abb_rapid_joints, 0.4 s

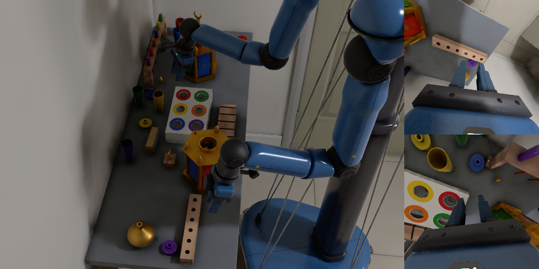R joints 35 6 92 5 -85 128, 451 -458 114, 23 -7 -97, 27 -95 13, 31. L joints -1 -7 120 0 -99 -3, 431 213 187, 24 0 -97, 6 100 2, 27. Torso joints 815. Base. Camera 592 1054 1404, -11 -67 -73, -99 16 0
T_ROB_R: MoveAbsJ [35.4,5.8,92.3,4.6,-85.2,128.2], vmax, fine, tool0;
T_ROB_R: g_MoveTo 31.4;
T_ROB_L: MoveAbsJ [-0.5,-7.5,120.3,-0.3,-98.7,-2.8], vmax, fine, tool0;
T_ROB_L: g_MoveTo 27.2;
Set_torso [815.4];
Set_base [0.0,0.0,0.0];

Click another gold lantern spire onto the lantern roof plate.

T_ROB_R: MoveAbsJ [38.8,13.7,79.2,5.7,-79.9,141.9], vmax, fine, tool0;
